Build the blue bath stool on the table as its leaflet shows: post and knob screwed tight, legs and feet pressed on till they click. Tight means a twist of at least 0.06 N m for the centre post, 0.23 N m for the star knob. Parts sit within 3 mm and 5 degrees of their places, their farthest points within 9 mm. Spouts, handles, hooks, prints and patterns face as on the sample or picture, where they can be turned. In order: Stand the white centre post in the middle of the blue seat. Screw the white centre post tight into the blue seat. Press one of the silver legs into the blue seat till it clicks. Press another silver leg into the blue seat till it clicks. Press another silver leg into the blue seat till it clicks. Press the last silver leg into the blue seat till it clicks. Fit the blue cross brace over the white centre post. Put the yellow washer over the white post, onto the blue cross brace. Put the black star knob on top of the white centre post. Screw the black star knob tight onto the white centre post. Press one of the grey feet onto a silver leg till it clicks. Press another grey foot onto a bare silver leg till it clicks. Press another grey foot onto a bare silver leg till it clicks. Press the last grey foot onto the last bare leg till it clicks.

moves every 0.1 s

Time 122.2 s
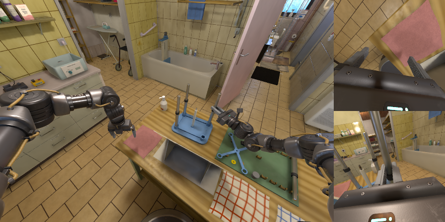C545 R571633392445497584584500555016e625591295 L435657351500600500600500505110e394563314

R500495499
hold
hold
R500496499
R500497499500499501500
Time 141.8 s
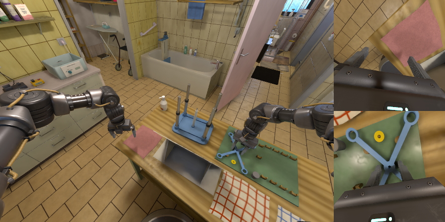C545 R604676337484596479422501563047e624567305 L435657351500600500600500505110e394563314

hold
R500500500501500500460
R501500500501500500460
R501500499500500500460
R500499499500500500460
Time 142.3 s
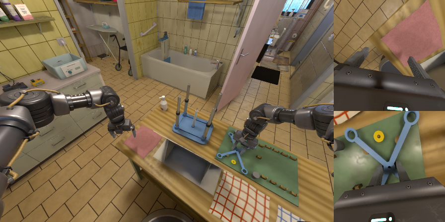C545 R604677336484597480422500563033e624567305 L435657351500600500600500505110e394563314

R500499500500500500490
R500500500500500500490
R500498500500500500490
R500489500500500500490
R500477501
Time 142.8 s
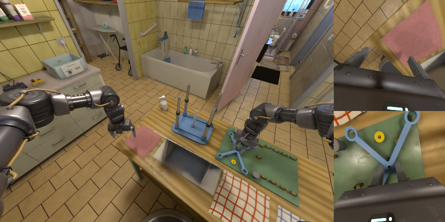C545 R604674336484597480422500563031e624567304 L435657351500600500600500505110e394563314

R503464505500502500500
R506456510499505500500
R505450516499510500500
R503446519500515500500e506471497
R499444520500519500500e506470497
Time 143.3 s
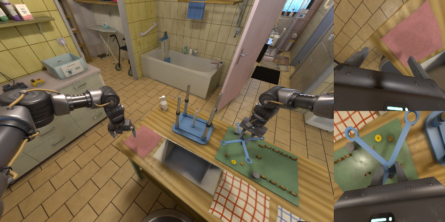C545 R606652343481597483433500574031e628555302 L435657351500600500600500505110e394563314

R495443520500520501500e502470497
R490444519500521501500
R486444520500521500500
R482445520500521500500e494471502
R478446520500520500500e491470504
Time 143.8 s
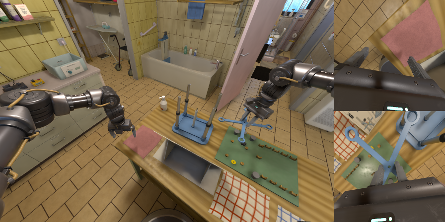C545 R600626353476597490462500593031e629542301 L435657351500600500600500505110e394563314

R475448520500520500500e488466504
R473450519500520500500e486469505
R470451521500520501500e482466506
R467453521500520501500
R465457522500520500500
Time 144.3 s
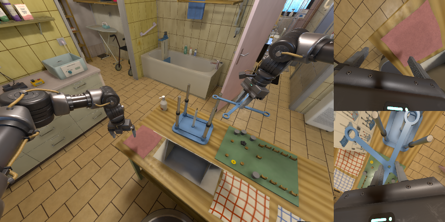C545 R586602363474597499495500600031e622526304 L435657351500600500600500505110e394563314

R461460523500521500500e474476511
R457467525500521500500e469478514
R453474526500520500500e466485516
R450486526500520501500e464495520
R449496526500520501500
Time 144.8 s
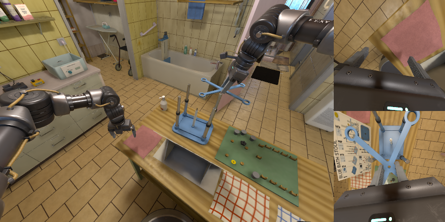C545 R565590375475597507529501596031e606518311 L435657351500600500600500505110e394563314

R450506525501519500500
R453512523501517500500
R461518519501513500500
R469522514500508501500
R482524509
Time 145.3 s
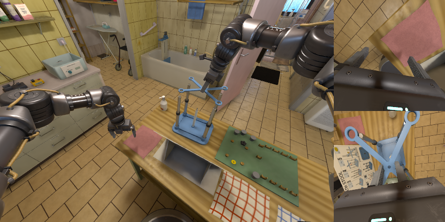C545 R545597384478597512549501587031e590524320 L435657351500600500600500505110e394563314

R492523504
R499515501
hold
hold
hold
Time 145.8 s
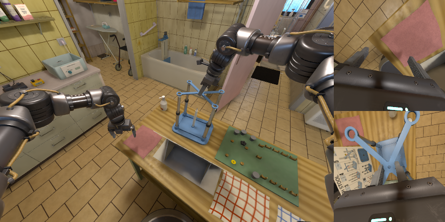C545 R544603385477597512549501587031e589528322 L435657351500600500600500505110e394563314

hold
R501503499500500499500
R501507499499499498500
R501510499
R500510500
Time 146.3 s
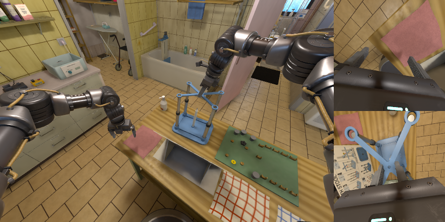C545 R544605385479597511549500587031e588529323 L435657351500600500600500505110e394563314

R500512500
R501515500
R500524500
R500532500
R500538500
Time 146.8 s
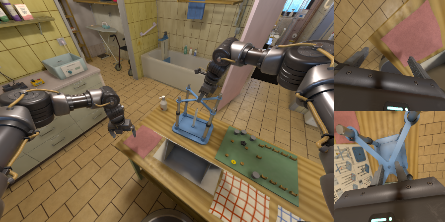C545 R544616385479597511548501588031e588535324 L435657351500600500600500505110e394563314

R500537500e501521503
R500531500e500515502
R500525499
R500518500
R500514500
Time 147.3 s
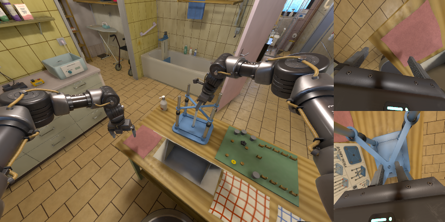C545 R544629385479597511548501587031e588543325 L435657351500600500600500505110e394563314

R500513500
R500513499
R500514499
R500512500
R500508500
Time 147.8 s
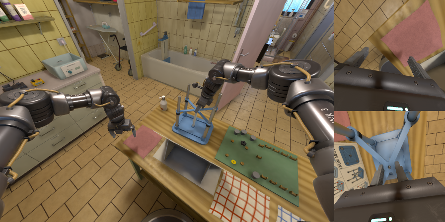C545 R544636385479597511548501587031e588547325 L435657351500600500600500505110e394563314

R500503500
hold
hold
R500500500500500500515
hold
hold
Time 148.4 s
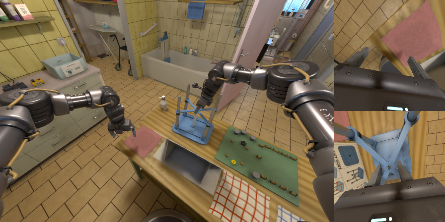C545 R544636385479597511548501587046e587548325 L435657351500600500600500505110e394563314

hold
R502492499
R505480498
R511465496500499500500
R519457491500498499500
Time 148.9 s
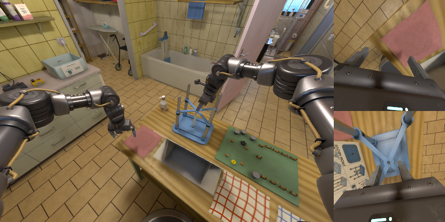C545 R546630384479597511548501588046e590543324 L435657351500600500600500505110e394563314

R528457485499496497500
R538467476499494496500
R544482467498493495500e539479479
R547497462498492496500e544489476
R545508459498492496500e542497476
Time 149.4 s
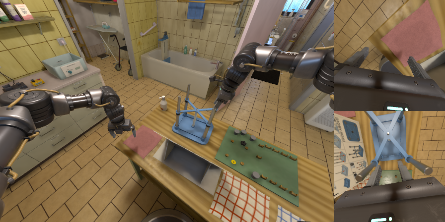C545 R566617370484598508538499592046e607533316 L435657351500600500600500505110e394563314

R541517458498492495500e539502476
R537524456498493495488
R532529456498493495500
R528534455498493495500
R524537456499492495500
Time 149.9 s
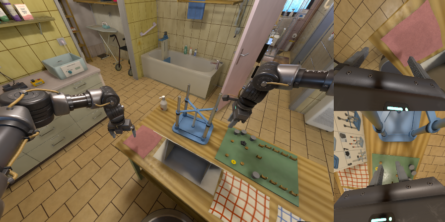C545 R581628351491599504528499596034e624537305 L435657351500600500600500505110e394563314

R520539457499492495500
R517541458498492496500
R515542459498492496500e512519490
R515544460498493495500e512525490
R513544463499494496500e511530490
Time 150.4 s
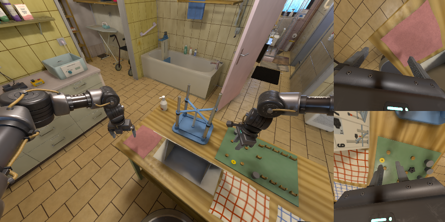C545 R591651329499600501514500599034e632547298 L435657351500600500600500505110e394563314

R511544467499495497500
R509541475
R505535485500498499500
R503525493
R501512497
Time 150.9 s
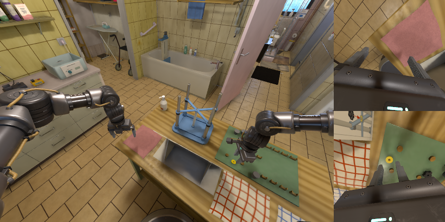C545 R594667320501600500510500600034e634559295 L435656351500600500600500505110e394563314

hold
hold
R500507499
R501514499
R501519498499500501500
R501518500
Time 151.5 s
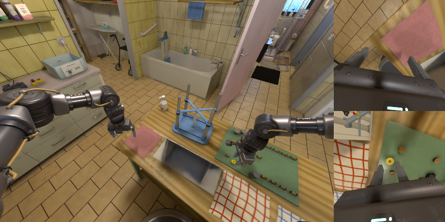C545 R594670319501600500510500600034e634562296 L435656351500600500600500505110e394563314

R500517499
R500515500
R500509500
hold
hold
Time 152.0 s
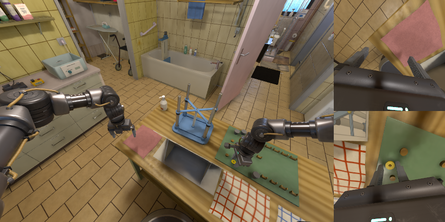C545 R594677319500600499510501600034e633566296 L435656351500600500600500505110e394563314

R500500499501500500466
hold
hold
hold
hold
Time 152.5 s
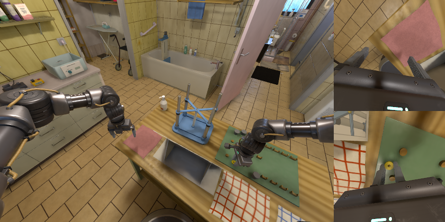C545 R594677319500600500510500600023e633566296 L435656351500600500600500505110e394563314

hold
R500498500
R500488500
R500476501e503483499
R499464507
R497461512
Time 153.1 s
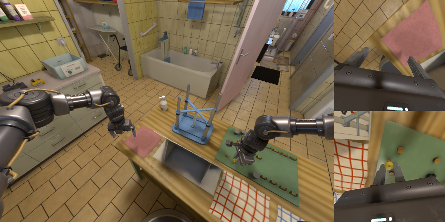C545 R594672320500600500510500600023e634561295 L435657351500600500600500505110e394563314

R497472510
hold
R500499500
hold
hold
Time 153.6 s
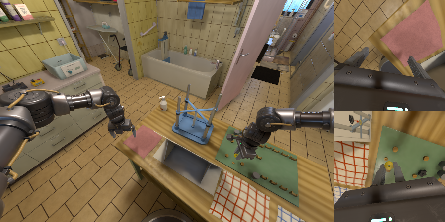C545 R593663323500600500510500600023e635557295 L435657351500600500600500505110e394563314

R495481512
R490462524
R486450533
R485451534e483470517
R484452536
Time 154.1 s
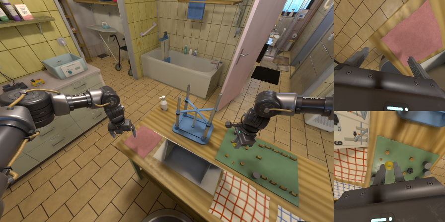C545 R589647333500600500510500600023e631548300 L435657351500600500600500505110e394563314

R484453536
R482456536
R479458538
R475461539e462470523
R471465540e457469523
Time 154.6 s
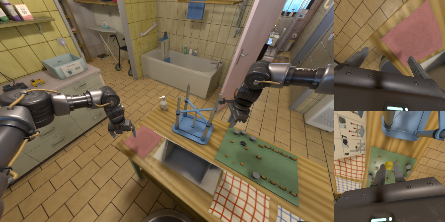C545 R580626351500600500510500600023e618536309 L435657351500600500600500505110e394563314

R467471541e452475524
R463478541
R459488540
R455496539500500500500
R455504536
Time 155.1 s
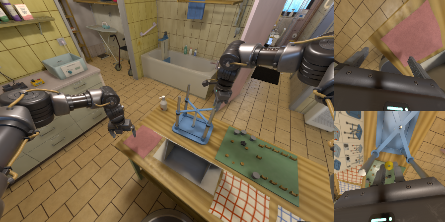C545 R562617371500600499510501600023e592529321 L435657351500600500600500505110e394563314

R457509534
R464515528
R472519522
R483523514
R493523507
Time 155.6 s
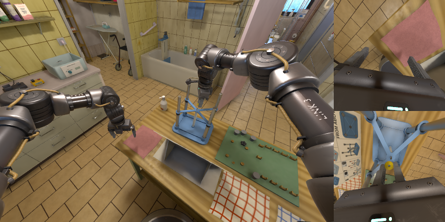C545 R546624383500600499509501600023e568538328 L435657351500600500600500505110e394563314

R499516502
R500507500
hold
hold
hold
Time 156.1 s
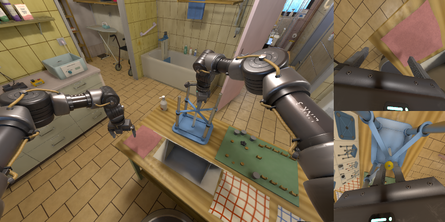C545 R545628384500600500510500600023e567541328 L435657351500600500600500505110e394563314

R501503501
R502506502
R502508501
R501508501
R500508500
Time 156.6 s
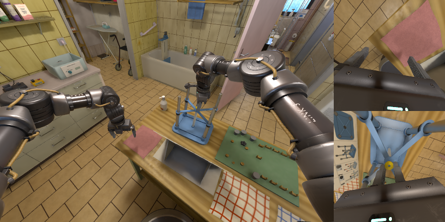C545 R546631384500600500510500600023e566543328 L435657351500600500600500505110e394563314

R500508500
R500509500
R501509500
hold
hold
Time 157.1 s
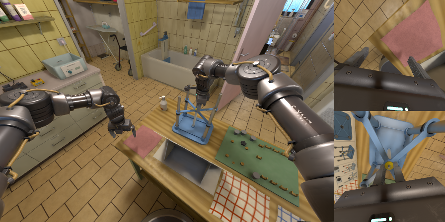C545 R546635384500600500510500600023e566546329 L435657351500600500600500505110e394563314

R500500499
hold
hold
R501500500500500500511
hold
hold
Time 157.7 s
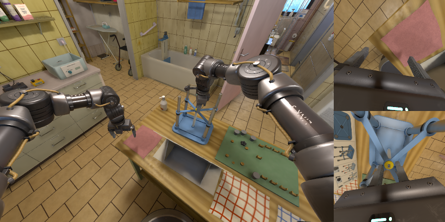C545 R546635385500600500510500600034e566546329 L435657351500600500600500505110e394563314

hold
R500493500
R500480500
R505467496500497500500
R515461490500491500500
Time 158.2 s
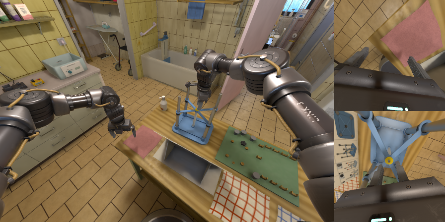C545 R547626384500600500507500600034e568541328 L435657351500600500600500505110e394563314

R526465484499486500500
R533476480499482500500
R537487478499480500500
R537494477500479500500
R537498478500479500500
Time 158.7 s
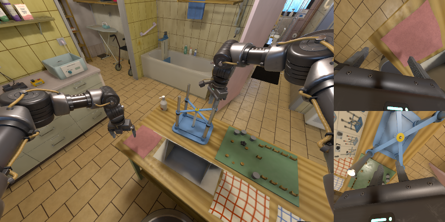C545 R563618374500600500476500597034e588530323 L435657351500600500600500505110e394563314

R538502478500479500500
R538506479500479500500
R538511480499479500500e533497484
R538515481499479499500e531502485
R536517483499480500500e531511486
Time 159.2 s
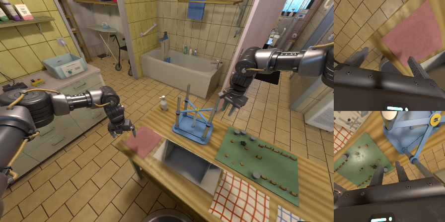C545 R581622364500600499444501583034e606528315 L435657351500600500600500505110e394563314

R534521484500480500500
R534524486500479500500e529519486
R534526487500479499516e526521487
R532528488500479499500e523523488
R531529489500479500500e521522488
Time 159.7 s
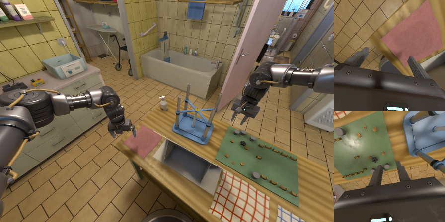C545 R596633358501600500421501561038e619537309 L435657351500600500600500505110e394563314

R530530490500479500500
R530531490500479500500
R529533490500479500500e514524490
R528533491500479500500
R528534491500479499500
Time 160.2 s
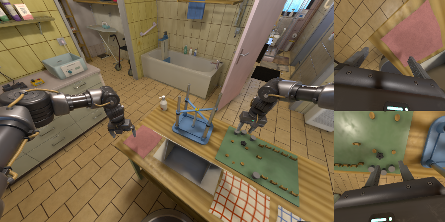C545 R610648354500600499405500531050e627547304 L435657351500600500600500505110e394563314

R526534492500479499500e507522494
R524537491500481500500e506524494
R520536493500485500500e503524496
R514533496500491500500e499522499
R506523499e497515501
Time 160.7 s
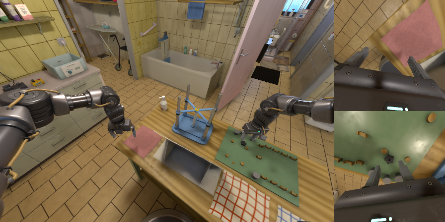C545 R621666350500600499400500503050e628558302 L435657351500600500600500505110e394563314

R501512499e498507500
R499503500e499501500
hold
hold
R499507500
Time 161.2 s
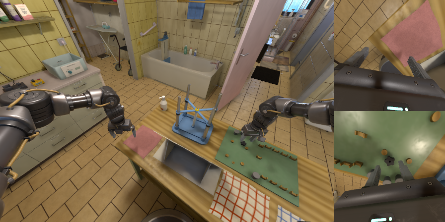C545 R621668350500600500400500503050e628560302 L435657351500600500600500505110e394563314

R499514501501500500500
R498518501
R499517501
R500516500
R500514500
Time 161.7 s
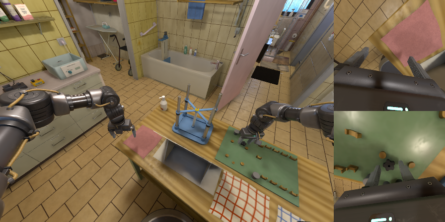C545 R620676350500600500400500503050e626565304 L435657351500600500600500505110e394563314

hold
R500503500
hold
R500500499500500500460
R500500499500500500460
R500500500500500500460
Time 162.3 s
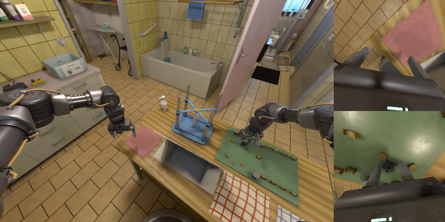C545 R620678350500600500400500503049e625567304 L435657351500600500600500505110e394563314

R500500500500500500460
R500500500500500500490
R500500500500500500490
R500494500500500500490
R500483500
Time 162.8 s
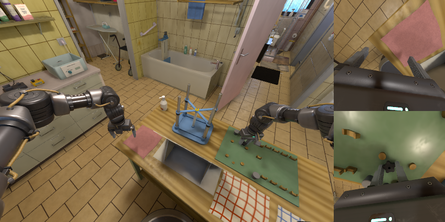C545 R620677350500600500400500503032e625567304 L435657351500600500600500505110e394563314

R499468500500498500500
R497457499500495500500
R494451500500491500500
R489447502499485500500
R484447505499481500500
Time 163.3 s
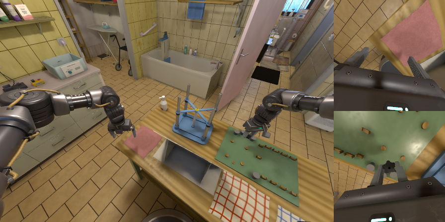C545 R617655351500600501401500488032e630554301 L435657351500600500600500505110e394563314

R478449508499479500500
R473453511499479500500
R468456513499479500500
R464461515500479500500
R461465518500479500500
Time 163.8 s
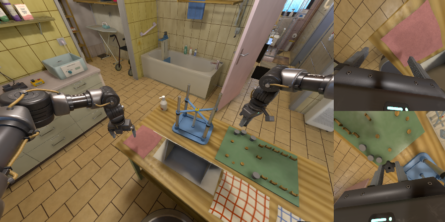C545 R603634357500600500411500454032e626540304 L435657351500600500600500505110e394563314

R458468520500478500500
R457471521500479500500
R455474521500479500500
R455477521500479500500
R453480522500479500500
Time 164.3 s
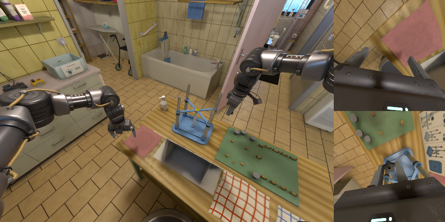C545 R584622366500600500430500428032e610532314 L435657351500600500600500505110e394563314

R452484523500479500500
R451489523500479500500
R450494524500479500500
R451498523500480500500
R451502523500480500500
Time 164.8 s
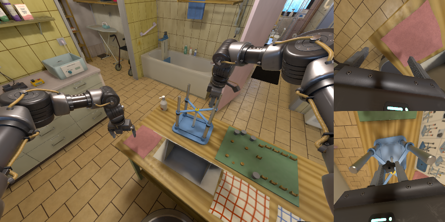C545 R561617377500600500459499409032e586530323 L435657351500600500600500505110e394563314

R456508521501482500500
R462515517501486500500
R473520513501491500500
R486523507500496500500
R495520503
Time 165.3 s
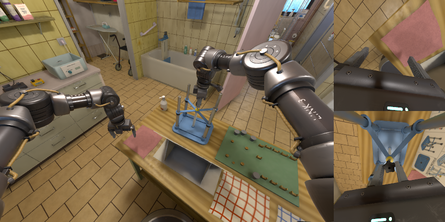C545 R545626385500600500479500402032e566537328 L435657351500600500600500505110e394563314

hold
hold
hold
R500500499
hold
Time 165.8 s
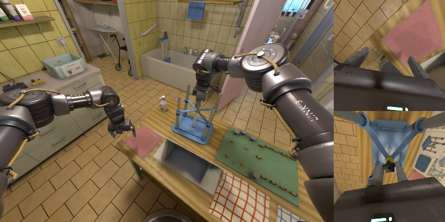C545 R545627385500600500479500402032e565539328 L435657351500600500600500505110e394563314

R501501500
R501503500
R501506499
R501508499499500499500
R501508499
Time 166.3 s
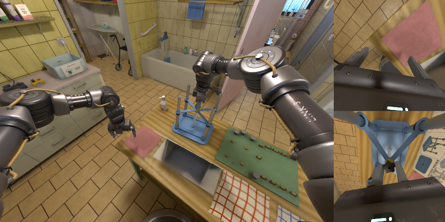C545 R545629385500600500479500402032e565540328 L435657351500600500600500505110e394563314

R500508500
R500507500
R500505499
hold
hold
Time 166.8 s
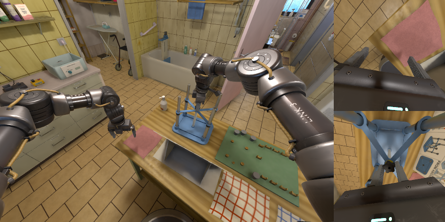C545 R545632385500600499479499402032e564542328 L435657351500600500600500505110e394563314

R500501499500516500508
R500501499501534500500
R500501499501549500500
R501501499500555500500
R501501499500559500508
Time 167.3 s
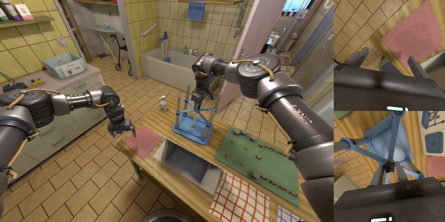C545 R545632385500600499424500435033e565545329 L435657351500600500600500505110e394563314

R500501499500560500500e499507501
R500501499500561500500e500502501
R500501499500560500500
R500501499500560500500e501501501
R500501499500559500500e502499501
